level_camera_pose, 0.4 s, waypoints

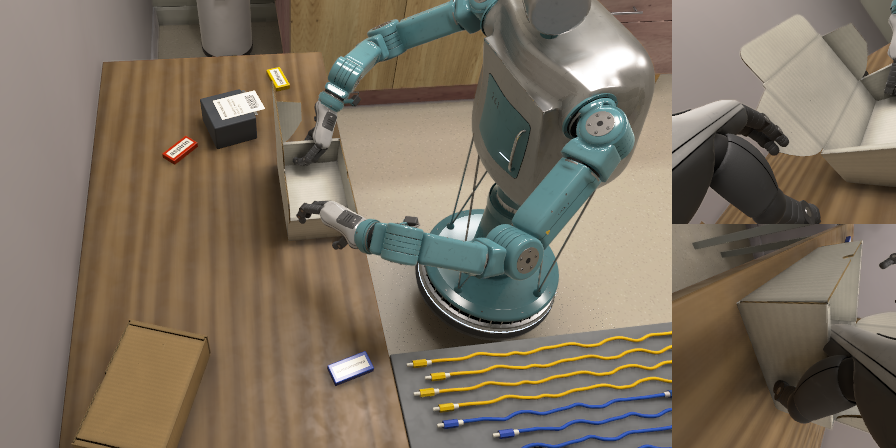R -23 1134 1116, -65 76 3, 10 12 -99, 5, tips 17 54 117, 22 74 126, 4 74 126. L 32 1019 781, -36 89 29, 74 46 -48, 70, tips 15 -4 124, 21 -89 125, 4 -89 125. Base. Camera 1940, 5 79 62, 100 -6 0
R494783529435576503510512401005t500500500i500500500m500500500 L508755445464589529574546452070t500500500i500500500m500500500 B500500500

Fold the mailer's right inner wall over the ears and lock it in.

R494787529435576503510513401000t507521485i500490498m500491498 L496756444446571545576565489070
